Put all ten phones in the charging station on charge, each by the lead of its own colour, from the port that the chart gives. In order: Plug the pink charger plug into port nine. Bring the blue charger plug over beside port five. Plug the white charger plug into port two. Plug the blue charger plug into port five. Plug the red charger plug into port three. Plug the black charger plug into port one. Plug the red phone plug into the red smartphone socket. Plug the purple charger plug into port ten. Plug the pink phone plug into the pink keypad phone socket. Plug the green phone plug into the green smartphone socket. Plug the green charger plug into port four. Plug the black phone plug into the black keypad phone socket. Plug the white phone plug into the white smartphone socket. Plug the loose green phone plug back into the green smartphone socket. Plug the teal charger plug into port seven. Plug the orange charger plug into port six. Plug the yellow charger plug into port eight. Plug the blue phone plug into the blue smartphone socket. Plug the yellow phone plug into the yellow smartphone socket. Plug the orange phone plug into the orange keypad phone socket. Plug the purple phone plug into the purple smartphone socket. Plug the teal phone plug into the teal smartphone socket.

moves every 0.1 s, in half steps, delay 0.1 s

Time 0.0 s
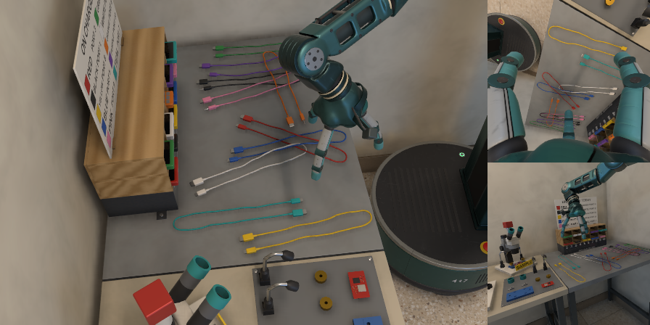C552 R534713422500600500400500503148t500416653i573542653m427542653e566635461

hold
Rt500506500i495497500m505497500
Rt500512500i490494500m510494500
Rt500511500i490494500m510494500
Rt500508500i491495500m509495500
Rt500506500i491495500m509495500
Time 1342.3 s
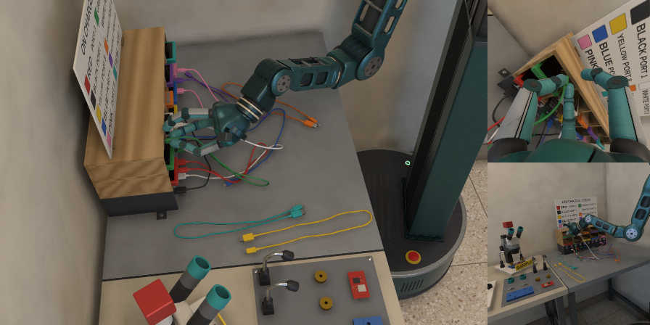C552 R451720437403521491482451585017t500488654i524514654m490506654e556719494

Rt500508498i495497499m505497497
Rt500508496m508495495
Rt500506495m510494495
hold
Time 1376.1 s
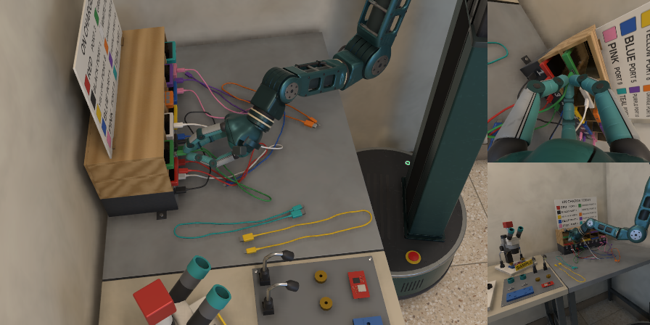C552 R458732437405530488473448581002t500491653i508505653m492505652e560720496

R496498499
R496500499t500502498i499499499m504498498
Rt500503498i498499499m505497498
R494500500t500504497i497498499
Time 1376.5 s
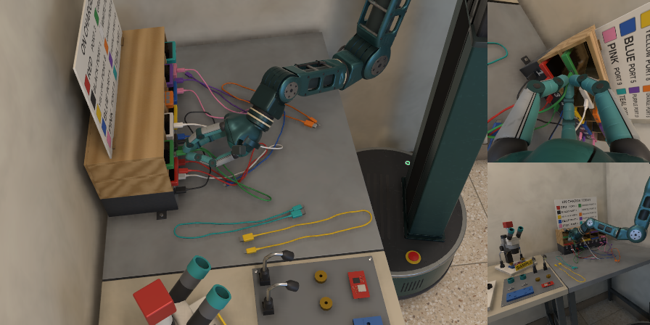C552 R458731436405530488473448581002t500490653i508504653m492505652e559720496

Rt500506496
Rt500508496
Rt500509496
hold
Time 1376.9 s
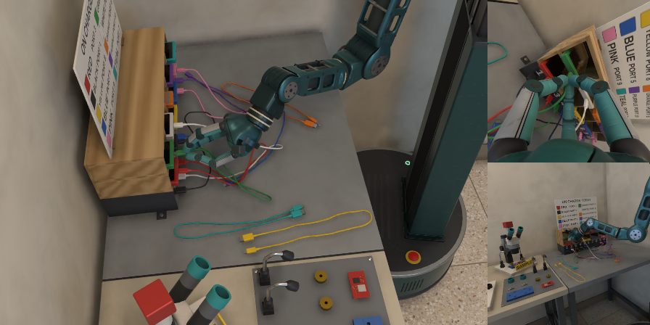C552 R457731437405530488473448581001t500490653i507504653m492505652e559720496

hold
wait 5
R496500499
R499500498
hold
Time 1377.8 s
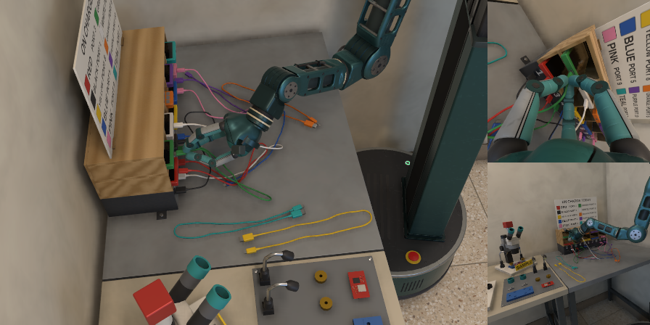C552 R458731437405530488473448581001t500490653i507504653m492505652e559720496

R499500498
R497500497
hold
R494500498
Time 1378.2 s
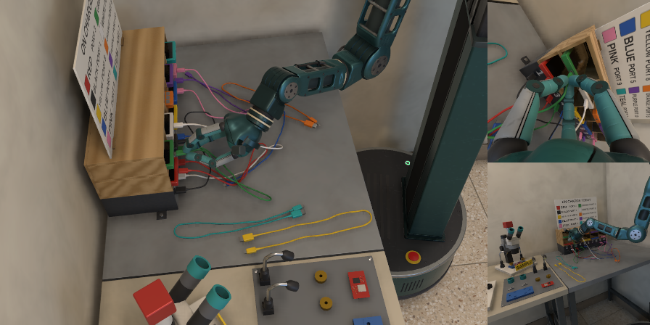C552 R458731436405530488473448581001t500491653i507504653m492505652e559720496

R492500498
hold
hold
hold
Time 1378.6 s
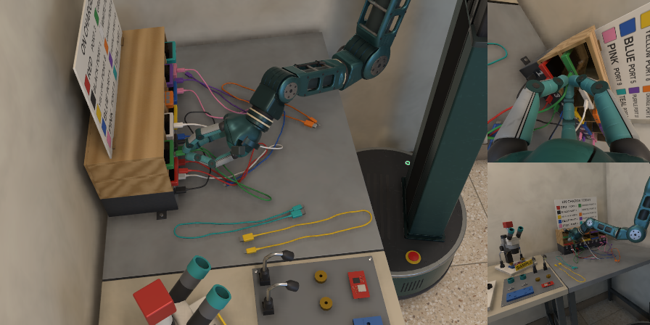C552 R457731436405530488473448581001t500491653i507504653m492505652e559720495

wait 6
R492500498
R490498499
hold
R490500499
R490502497
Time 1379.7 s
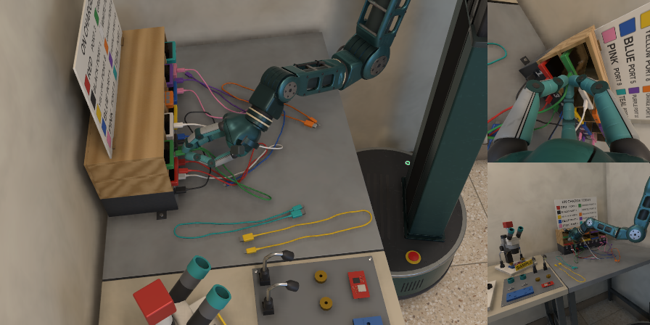C552 R457731436405530488473448581001t500491653i507504653m492505652e559720495

R488500497
hold
Rt500501500i501500500
Rt500502500
